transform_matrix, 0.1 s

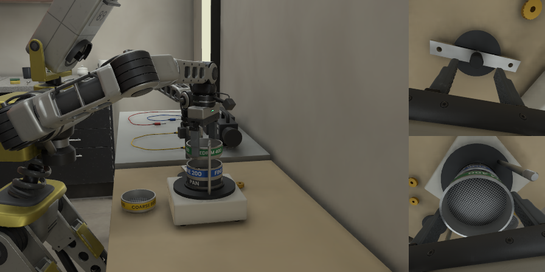R 447 33 972, 0 0 -100, -35 -94 0, 101. L 381 285 856, 0 0 -100, 41 -91 0, 60. Base. Camera 537 -1068 1298, -8 96 -26, 100 8 0
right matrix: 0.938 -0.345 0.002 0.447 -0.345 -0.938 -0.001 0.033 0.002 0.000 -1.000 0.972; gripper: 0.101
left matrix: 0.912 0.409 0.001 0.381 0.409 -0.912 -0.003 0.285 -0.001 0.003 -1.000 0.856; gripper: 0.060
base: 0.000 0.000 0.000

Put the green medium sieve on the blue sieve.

right matrix: 0.939 -0.345 0.001 0.447 -0.345 -0.939 0.000 0.032 0.001 -0.001 -1.000 0.956; gripper: 0.091
left matrix: 0.912 0.410 0.001 0.381 0.410 -0.912 -0.004 0.286 -0.001 0.004 -1.000 0.827
